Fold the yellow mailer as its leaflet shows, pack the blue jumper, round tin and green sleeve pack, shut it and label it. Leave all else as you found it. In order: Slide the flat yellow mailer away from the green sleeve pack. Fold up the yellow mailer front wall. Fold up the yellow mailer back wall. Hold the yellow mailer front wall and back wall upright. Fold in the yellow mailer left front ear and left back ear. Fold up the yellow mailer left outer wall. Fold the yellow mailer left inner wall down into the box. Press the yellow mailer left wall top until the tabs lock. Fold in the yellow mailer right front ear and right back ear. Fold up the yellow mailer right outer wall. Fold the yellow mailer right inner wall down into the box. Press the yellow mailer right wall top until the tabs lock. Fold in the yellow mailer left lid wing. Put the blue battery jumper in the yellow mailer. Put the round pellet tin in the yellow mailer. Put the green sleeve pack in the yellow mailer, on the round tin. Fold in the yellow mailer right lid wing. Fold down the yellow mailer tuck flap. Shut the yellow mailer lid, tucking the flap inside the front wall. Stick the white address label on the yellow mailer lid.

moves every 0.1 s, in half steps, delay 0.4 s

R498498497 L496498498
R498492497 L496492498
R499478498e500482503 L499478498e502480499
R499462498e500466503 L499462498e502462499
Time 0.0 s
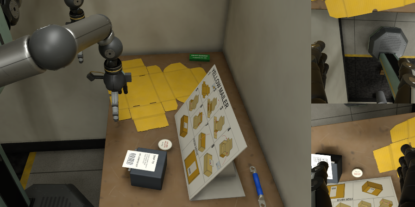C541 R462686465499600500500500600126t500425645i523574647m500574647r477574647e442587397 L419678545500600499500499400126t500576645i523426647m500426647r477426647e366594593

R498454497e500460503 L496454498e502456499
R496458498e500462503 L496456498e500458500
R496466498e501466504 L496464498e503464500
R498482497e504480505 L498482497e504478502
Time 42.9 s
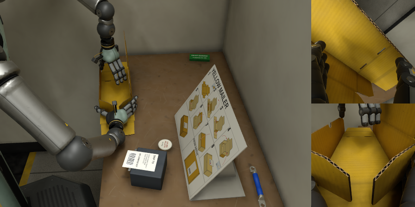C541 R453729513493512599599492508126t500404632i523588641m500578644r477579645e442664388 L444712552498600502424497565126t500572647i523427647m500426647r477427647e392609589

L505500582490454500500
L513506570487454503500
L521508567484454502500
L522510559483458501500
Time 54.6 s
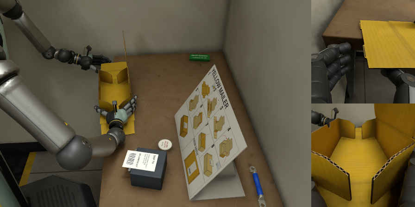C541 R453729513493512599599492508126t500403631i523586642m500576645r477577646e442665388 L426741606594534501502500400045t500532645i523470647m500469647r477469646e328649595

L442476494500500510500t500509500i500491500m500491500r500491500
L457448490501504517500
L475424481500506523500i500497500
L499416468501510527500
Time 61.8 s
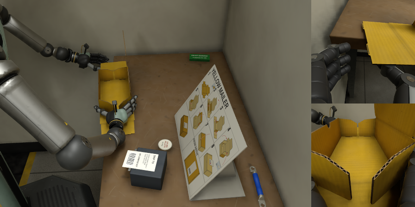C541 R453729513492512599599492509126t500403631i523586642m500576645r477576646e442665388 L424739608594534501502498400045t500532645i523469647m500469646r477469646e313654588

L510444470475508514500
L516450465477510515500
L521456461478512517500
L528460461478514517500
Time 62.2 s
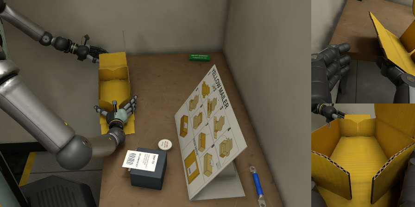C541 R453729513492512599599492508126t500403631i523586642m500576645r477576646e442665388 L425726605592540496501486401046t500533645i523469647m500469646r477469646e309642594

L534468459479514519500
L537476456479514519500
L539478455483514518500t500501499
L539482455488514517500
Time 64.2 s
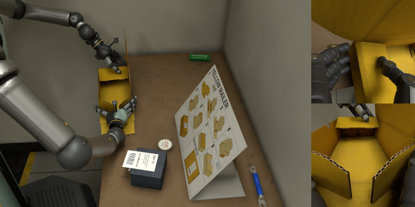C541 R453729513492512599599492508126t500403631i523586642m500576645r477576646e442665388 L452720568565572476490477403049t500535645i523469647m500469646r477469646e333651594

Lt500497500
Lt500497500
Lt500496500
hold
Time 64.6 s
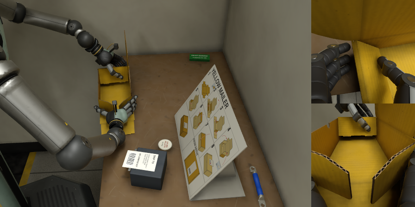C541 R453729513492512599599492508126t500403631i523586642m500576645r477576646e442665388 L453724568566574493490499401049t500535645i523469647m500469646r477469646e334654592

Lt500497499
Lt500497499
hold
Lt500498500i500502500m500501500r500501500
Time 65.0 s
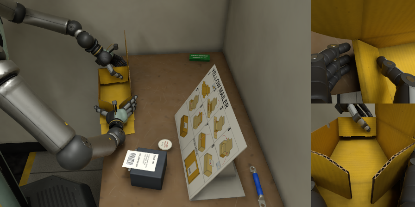C541 R453729513492512599599492508126t500403631i523586642m500576645r477576646e442665388 L453725568566574493490500401047t500534645i523469647m500469646r477469646e334654592

L497500502501498502500t500499500i500505500m500505500r500505500
L494500505500494503500i500505500
L492502506500492503500t500499500i500505500m500505500r500505500
L490502507501492504500i500505500m500505500r500504500
L490500507501492504500i500505500m500504500r500504500
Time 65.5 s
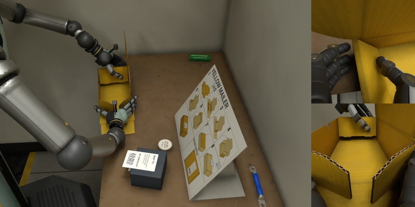C541 R453729513492512599599492509126t500403631i523586642m500576645r477576646e442665388 L453725568566574493490500400047t500533645i523469647m500469646r477469646e334654592

L490500507501492504500i500505500m500504500r500504500
L492500506501492504500t500499499i500505500m500504500r500504500
L492500506501492504500i500505500m500504500r500504500
L492502506501492504500i500505500m500504500r500504500
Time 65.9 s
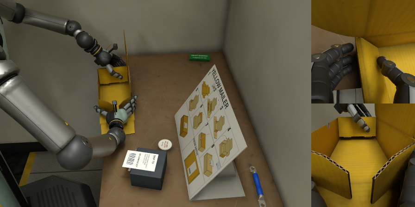C541 R452729513492512599599492509126t500403631i523586642m500576645r477576646e442665388 L452725569565576496495500400042t500534645i523475647m500475646r477475646e333654592

L490502507501492504500t500499500i500505500m500504500r500504500
L491500504500492503500t500499500i500505500m500504500r500504500
L491500504500492503500t500499500i500505500m500504500r500504500
L492502506501494504500t500499499i500505499m500504500r500504500
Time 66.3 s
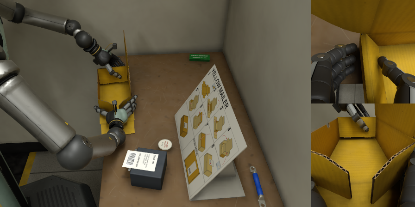C541 R452729513492512599599492509126t500402631i523586642m500576645r477576646e442664388 L450725570563578501501500400039t500536645i523481647m500480646r477479646e333654592

L492502506501494504500i500506499m500504500r500504500e500510493
L495500504500496503500t500499500i500505500m500504500r500504500e497510492
Lt500499500i500504500m500505500r500504500
Li500504500m500505500r500504500
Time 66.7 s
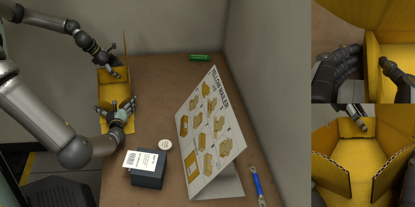C541 R452729513491512599599492509126t500402631i523586642m500576645r477576646e442664388 L448725571561579504508500400036t500538645i523487647m500484646r477484646e333654592

L498500501t500499500m500505500r500504500
Lm500505500r500505500
Lt500499500m500504500r500505500
Lt500497500m500501500r500501500
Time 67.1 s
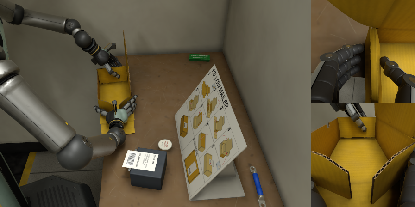C541 R452729513491512599599492510126t500402631i523586642m500576645r477576646e442664388 L447725572559581506511500401033t500539645i523492646m500489646r477488646e332656591

Lt500485497i500506497m500505497r500505497
Lt500472492i500512494m500511494r500510494
Lt500463487i500516492m500515492r500514492
Lt500471489i500513493
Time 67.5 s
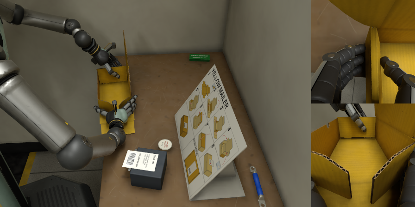C541 R452729513491512599599492510126t500402631i523586642m500576645r477576646e442664388 L447725572559581506511500401028t500540645i523495646m500494647r477493647e332656591

Lt500475490i500519492m500515494r500512496
Li500519491
Lm500516493
Lt500474489r500511495
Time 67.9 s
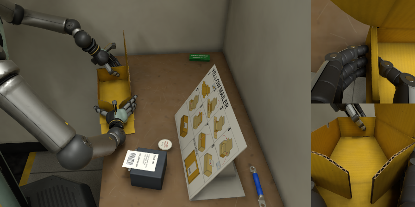C541 R452729513491512599599492510126t500402631i523586642m500576645r477576647e442664388 L447726572558581506511500401005t500524642i523501643m500502643r477502641e332656591

Lt500473488
L501496494
hold
hold
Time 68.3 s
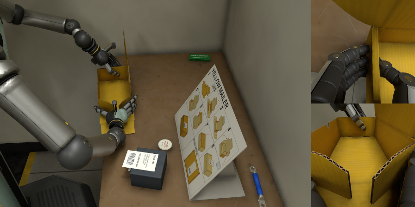C541 R452729513491512599599492509126t500402631i523586642m500576645r477576647e442664388 L447726573558581507511500401003t500525643i523503645m500504644r477505643e332656591

L501498494
hold
Lr500511493
hold
L501498494503502500500e500510493
L501498494504500499500e499514488
L501498494504500499500e499514488
R496512498 Le500512490
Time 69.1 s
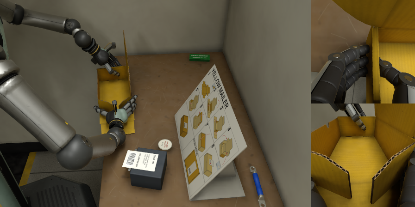C541 R452729513492512599599492509126t500402631i523586642m500576645r477576647e442664388 L447725572558581507511500401003t500525643i523503645m500504644r477505643e332656591

R494500502510498503500
R492494503511496504500
Lt500474489m500515491r500512493
R491498504508498501500
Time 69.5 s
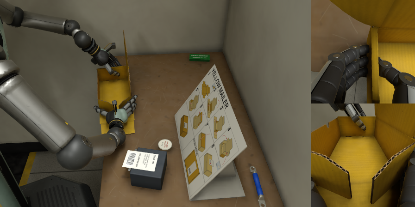C541 R452729513492512599599492509126t500402631i523586642m500576645r477576647e442664388 L447725572558581509512503401003t500525643i523503645m500504644r477505643e332658589

hold
hold
Le502514489
L502500493e494534469
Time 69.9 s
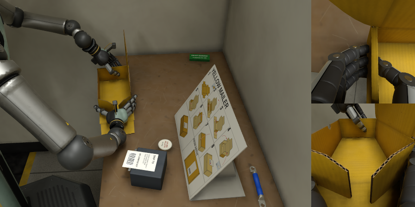C541 R452728513491510599599493510126t500403632i523585642m500575645r477576647e442665388 L447725573558581509512503401003t500525643i523503645m500504644r477505643e331658589

Le490548454
L501498494502502499500e490552447
Le492552440
L501498494e496552435
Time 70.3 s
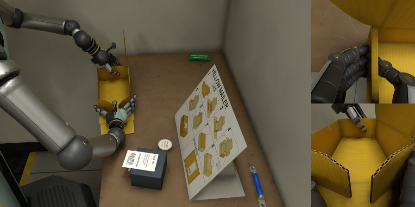C541 R452728513491510599599493510126t500403632i523585642m500575645r477576647e442665388 L447725573558581509511503401003t500525643i523503645m500504644r477505643e331659588

Lt500474490r500513492e499550433
L502500496e503548428
Le506544425
L500498497502500499500e509542423
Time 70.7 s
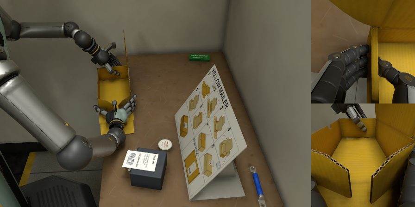C541 R452728513491509599599493510126t500403632i523585642m500575645r477576647e442665388 L447725572558581509511504401003t500525643i523503645m500504644r477505643e328669577

Le516550399
L500500497e519538410
Le517524434
hold
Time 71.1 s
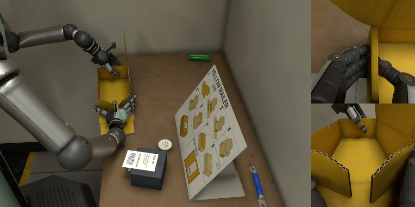C541 R452728514491509599599493509126t500404632i523585642m500575645r477576647e441665388 L447725572558581509510504401003t500525643i523503645m500504644r477505643e328678565

Lm500516490r500513491
hold
hold
B500501498
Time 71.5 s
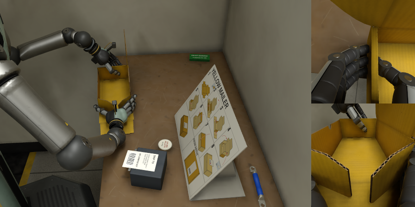C541 R452728514491509599599493509126t500404632i523585642m500575645r477576647e441665388 L447725572558581509510504401003t500525643i523503645m500504644r477505643e331686547

B498510488
B495524471
L496500498499500498500 B493538454
B493547444
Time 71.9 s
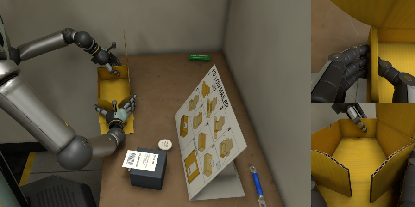C541 R452728514491509599599493509126t500404632i523585642m500575645r477576647e441665388 L447725572558581509511504401003t500525643i523503645m500504644r477505643e332686546

B493548444
L502500499 B493543449
B495530463
B498515480
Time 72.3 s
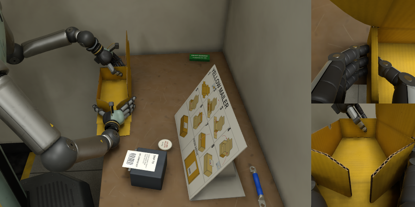C541 R450728512501509600600493500126t500404632i523585642m500575645r477576647e430665388 L451725570559581503501504400003t500525643i523503645m500504644r477505643e333686554

Li500518489r500514491
hold
hold
hold
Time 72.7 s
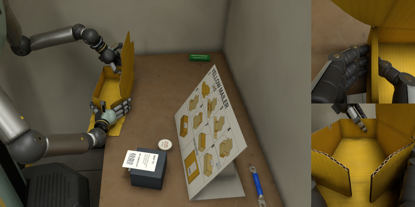C541 R447728513515509598599493486126t500404632i523585642m500575645r477576647e408665393 L456726571559581495487503401003t500525643i523503645m500504644r477505643e337686571

Lt500475491m500517489r500515490
hold
hold
hold
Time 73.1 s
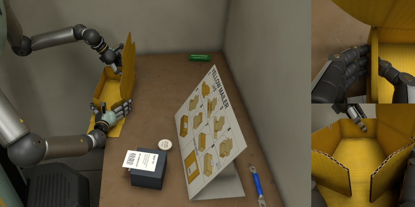C541 R447728511515509598599493485126t500404632i523585642m500575645r477576647e407665392 L457725569559581495487504401003t500525643i523503645m500504644r477505643e338686571

hold
L499504496
L499508496
L499512496
L499512496
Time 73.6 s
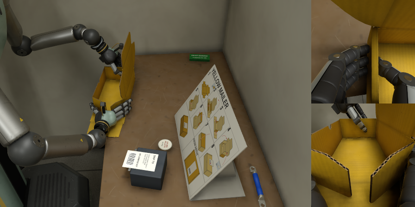C541 R447728512515509598599493486126t500404632i523585642m500575645r477576647e407665392 L456725570559581495487503401003t500525644i523504645m500505644r477505643e338686572

L499514496
L499512496
hold
hold
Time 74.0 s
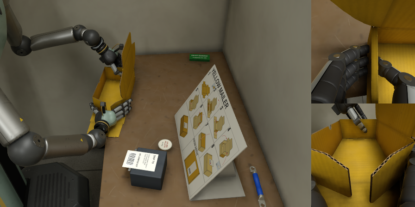C541 R447728512515510598599493485126t500404632i523585642m500575645r477576647e407665392 L456726570559581495487503401003t500525644i523503645m500505644r477506642e337686572

Rt500504503i500495502m500495502r500493503
Rt500501501i500499501m500499501r500498501
Rt500499500i500501500m500501500r500501500
Rt500499499i500502499
Rt500500499m500499501r500499500
Rt500500499i500501500m500500501r500499500
Rt500498497i500504497m500503498r500504497
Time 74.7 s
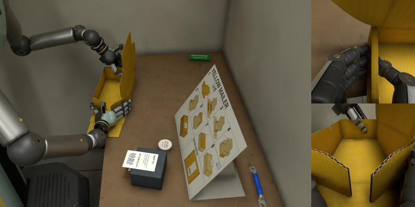C541 R447728512515509598599493486126t500404632i523585643m500576645r477577646e407665393 L456726570559580495487503401003t500525644i523504645m500505644r477506642e337686572

Ri500505496m500504497r500512492
Rt500497497i500506493m500510492r500514489
R498500501t500502501i500512488m500503497r500502497
R491490474500496503500t500507506i500506494m500499500r500491505
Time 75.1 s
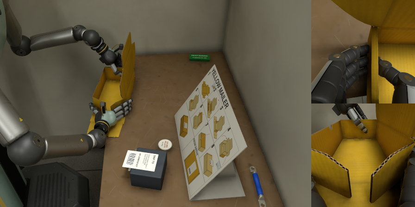C541 R447728512515509598599493486126t500403631i523588641m500579644r477578645e407665393 L456726570559580495487503401003t500525644i523504645m500505644r477506642e337686572

R481476439496494508500t500510508i500499500m500501500r500487508
R479464430493496500500t500512509i500493504m500501499r500489507
R477458450491496484500t500513509i500489507r500496503
R479452479491496469500t500512508i500488508r500496502
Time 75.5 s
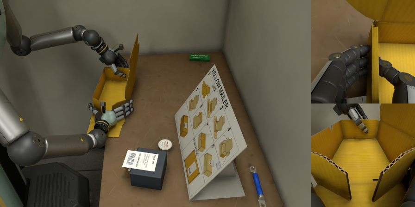C541 R447728512514509599599493487126t500401628i523595634m500587639r477589637e407665393 L456726570559580495487503401003t500525644i523504645m500505644r477506642e337686572

R482450499494496456500t500511507i500489507 L499510496
R485448514494496449500t500505503i500489507m500502499e509472483
R490450520492498450500t500504502i500490506 L499510498
R497452532492498453500i500497502
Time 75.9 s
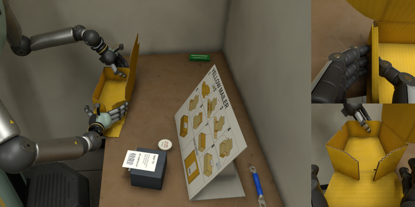C541 R442721500511515598599490490126t500412637i523591636m500586639r477577645e406655379 L456726570559580495487503401003t500525644i523504645m500505644r477506642e337686572

R506456544492498453500t500502501i500496502
R517458558492498453500t500502501
R523460570492500456500t500502501
R536458583492502456500t500507503m500497501r500496501e544510554 Lt500476491i500518488r500517488
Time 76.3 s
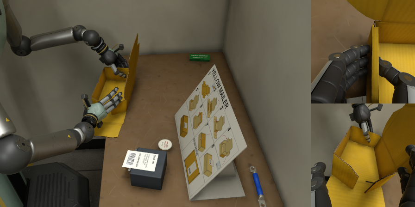C541 R439710501514516598590456494126t500421643i523578644m500588638r477574646e407649375 L456726569559580494486503401003t500525644i523504645m500505644r477506642e338687572

R544458597493504455500t500525510i500492503m500491505r500490504 L492514489t500473487i500514491m500514492r500512494
R537464595492502456500t500535510i500484505m500484507r500482505
R538464589492502456500t500539507i500481505m500482507r500480505
R536466586491502459500t500487496i500506498m500505498r500509497 L494512499
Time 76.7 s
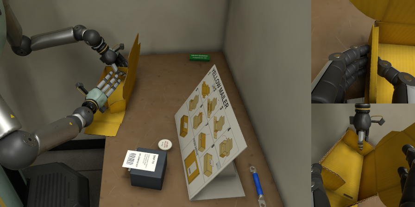C541 R442702512518518597570429500126t500413639i523575646m500588638r477574646e412648378 L457726571559580495487504401003t500524643i523504645m500504644r477503643e338686572

R534468585491502462500t500478494m500508498e537500575
R532476581490500464500t500476494m500505500e535496576 Li500514492r500514493
R528486577491500469500m500495504e527500575
R522500569493498475500t500496498i500503499m500500501r500503499e519504571
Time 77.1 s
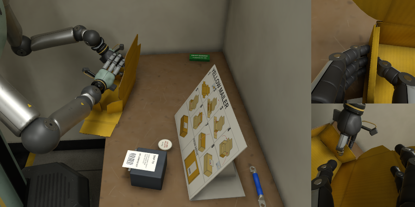C541 R451693533524516596542409505110t500446650i523561650m500574644r477558651e422651394 L457726569559580495486503401003t500524643i523504645m500503645r477503644e338687572

R520508563494498482500t500499499i500501500m500495503r500501500
R517512558496498488500
R512514549497500492500
R507516542499500496500
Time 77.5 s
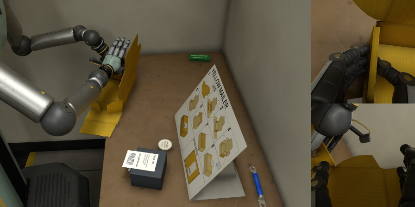C541 R458688551529515595516402511126t500426646i523573647m500579644r477573647e429652410 L457726569559580495486503401003t500524643i523504645m500503645r477503644e338686572

R505518536
R503512523
R500504510
hold
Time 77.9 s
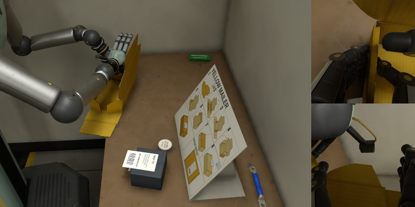C541 R462691564529515594506401514126t500425645i523574647m500575646r477574647e431653424 L457726569559580495486503401003t500524643i523504645m500504645r477503644e338686572

hold
R499498498
hold
R499498498 Li500513492r500514492
